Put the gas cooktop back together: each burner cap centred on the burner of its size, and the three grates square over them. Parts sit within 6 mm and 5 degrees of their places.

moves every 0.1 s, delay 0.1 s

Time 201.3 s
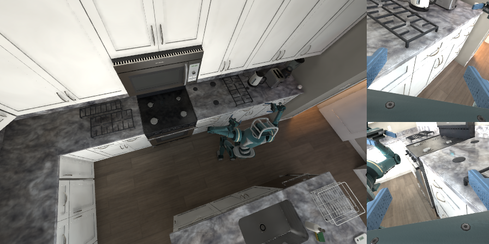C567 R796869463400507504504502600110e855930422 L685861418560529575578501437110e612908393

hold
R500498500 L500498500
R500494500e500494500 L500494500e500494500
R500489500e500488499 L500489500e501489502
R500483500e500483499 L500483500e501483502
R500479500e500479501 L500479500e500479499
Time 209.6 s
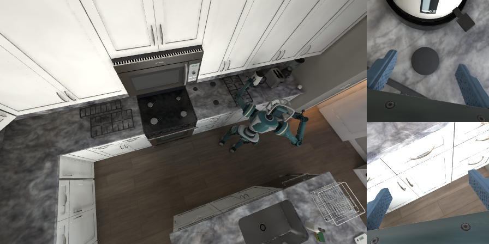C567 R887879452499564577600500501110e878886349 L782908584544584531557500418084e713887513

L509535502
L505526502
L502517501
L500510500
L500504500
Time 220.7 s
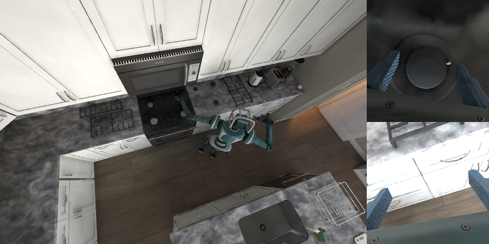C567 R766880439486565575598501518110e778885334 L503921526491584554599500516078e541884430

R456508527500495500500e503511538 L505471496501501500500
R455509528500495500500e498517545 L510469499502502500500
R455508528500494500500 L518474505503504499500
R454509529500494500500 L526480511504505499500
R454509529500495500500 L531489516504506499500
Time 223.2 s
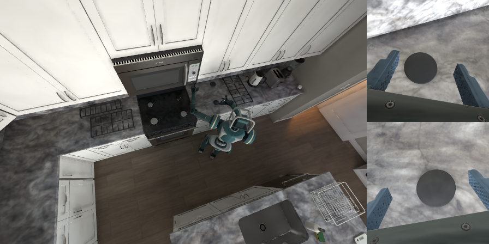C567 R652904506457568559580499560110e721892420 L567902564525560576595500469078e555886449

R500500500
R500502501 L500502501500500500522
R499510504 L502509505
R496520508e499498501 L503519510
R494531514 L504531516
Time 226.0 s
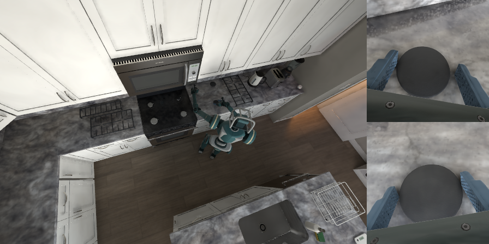C567 R648926514456568559580500561089e714894420 L569924573525560576595500469078e567891457

R500501500500501500490 L498503501499500501460
R500501500500500500490 L499503501499500501490
R500501500500500500490 L499503500500499501490
R500495500 L499501500500499501490
R501485499 L499498500
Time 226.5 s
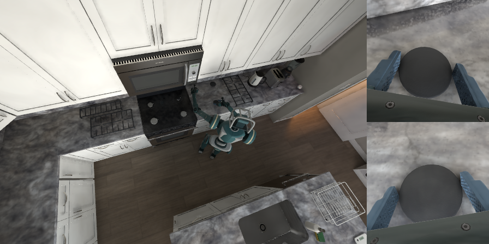C567 R648926514456568559580500560089e714894420 L569924573525560576595500469075e567891457

R503471497 L499492499
R507459493 L499486499e497499499
R517458486500501500500 L499481498e496499499
R529466479500503500500 L500478497
R539479474500504500500 L501476496
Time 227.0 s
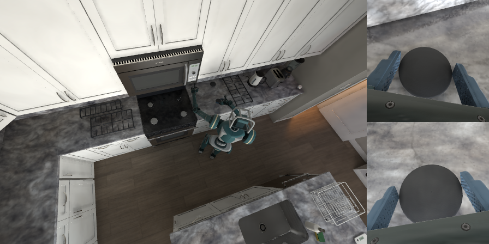C567 R654909509457568560581500559089e721891421 L568918572524560576595500469075e565890456

R544491470500504500500 L503473495
R546499469500504501500 L506475493500499499500
R547501469500505500500 L510478490
R546501469499505500500 L515483487500498500500
R546500469499505500500 L518488486501497500500
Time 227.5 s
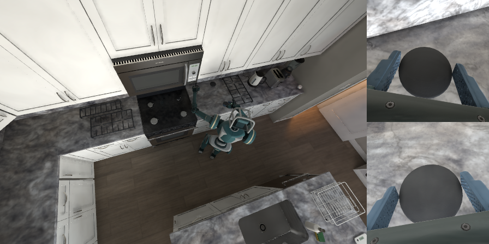C567 R679905494462568563586499551089e743897409 L572905568524560576595500470075e560888453

R546501469500505500500 L520493486
R546501469500505500500 L520497487500498500500
R545501469500504500500 L517499489500498500500
R543501471499504500500 L515500491500498500500
R537501476499504500500 L511500493
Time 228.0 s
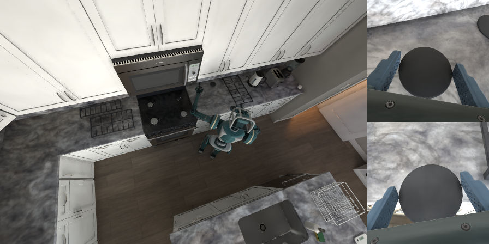C567 R704905477468568566590499544089e762899389 L582903562520560577597500475075e556890448

R527500482500503500500 L508500495
R516500489 L505500497500500499500
R507500495500501500500 L502500498
hold
hold
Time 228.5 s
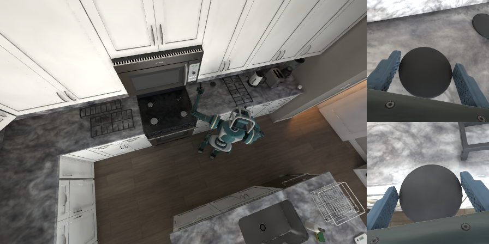C567 R714905471471568567592500540089e770897377 L586903560520560577597500476075e556891447

hold
B498503503
B494509509
B489515515
B485521520
B481525525
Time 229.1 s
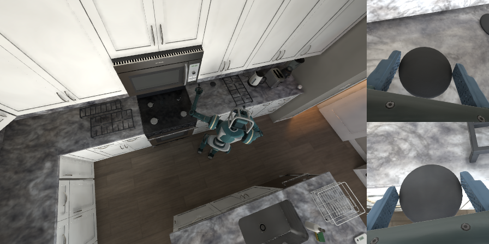C567 R708905472469568566591500542089e766897379 L577903557518560578598500478075e550891444

B479529529
B476532532
R499499500 B475533533
B475533534
B476533533
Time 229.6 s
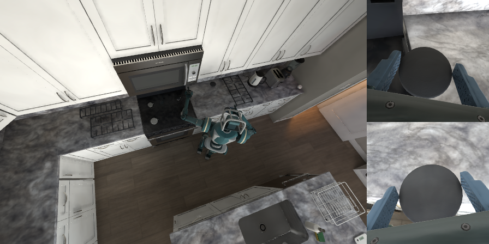C567 R675905472462568563585500552089e744897387 L536903543509560579599500489075e522891427

B477531531
B479528528
L501499500500499501500 B482524524
B486520520
L501500500500500500500 B490514514
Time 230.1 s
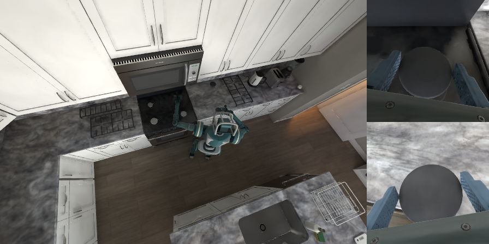C567 R641905469455568558578500562089e718897393 L494903522498560580600500502075e494891405

B494508508
B498503503
B499504504
B497509508
B495516513
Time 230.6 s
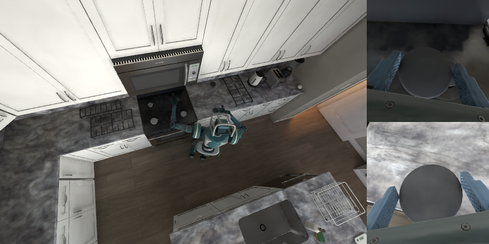C567 R635905468453568556577500564089e714897394 L487903517497560580600500504075e490891401

B493521518
B491525521
B490529524
B489532527
B488534529
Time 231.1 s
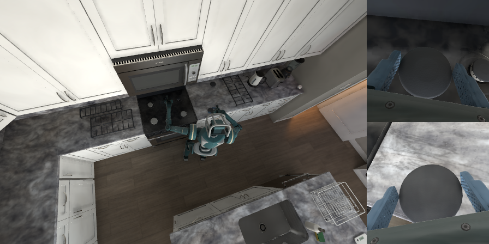C567 R614905468449568553572500569089e699897399 L463903506491560579599500511075e474891391

L500499500 B487535530
B487535530
B488534529
B489532528
B490529525
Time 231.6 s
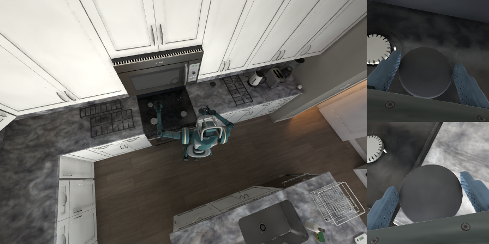C567 R581905463444568547564500577089e673897405 L426903484482560578597500522075e451891371

B491526522
B492522519
B494517515
B496512511
B498506506
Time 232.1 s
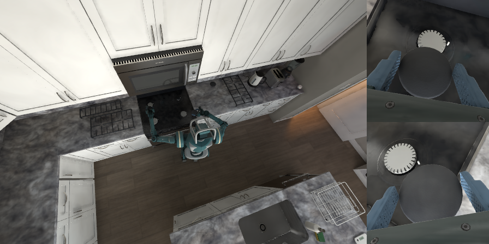C567 R558905458440568542557500582089e654897407 L402903467476560576595500530075e436891356

hold
hold
R493504500 L502504507
R483510500 L502510515
R473516501 L502517524
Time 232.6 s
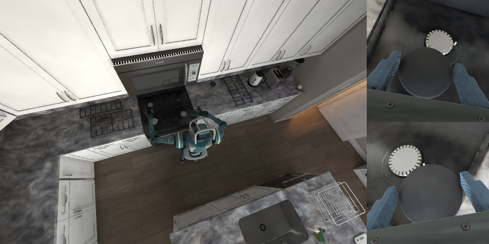C567 R554906457439568541556500583089e651897408 L400903465475560576595500531075e435891355

R467521501 L504521531
R464522501500499501500 L505523533
R465521501 L505522532
R473516501 L504517525501499501500
R482510500 L503511517
